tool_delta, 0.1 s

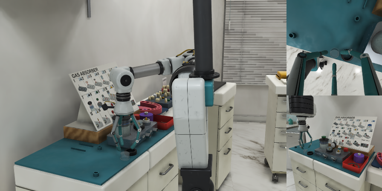R -84 597 1511, 0 100 0, 64 0 77, 51, tips 0 -32 200, 28 16 199, -28 16 199. Base. Camera 665, 0 24 97, 100 1 0

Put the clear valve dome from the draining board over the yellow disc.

R500501518500500500501t500500500i499500500m501499500 B500500500
